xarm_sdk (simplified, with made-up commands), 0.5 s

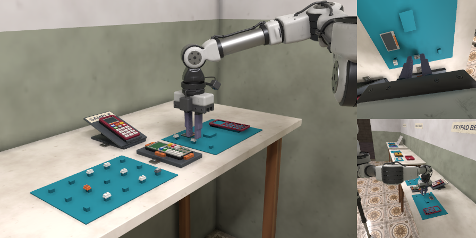R 699 -78 34, 0 0 -100, -100 0 0, 20. Base. Camera 75 740 386, 61 -74 -29, -77 -64 -1
arm.set_servo_cartesian([699.0, -77.9, 34.0, 179.7, 0.2, -89.8])
arm.set_gripper_position(157)
base.move(0.0, 0.0, 0.0)

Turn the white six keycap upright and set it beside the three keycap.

arm.set_servo_cartesian([698.8, -77.9, 26.8, 179.8, 0.1, -89.6])
arm.set_gripper_position(80)
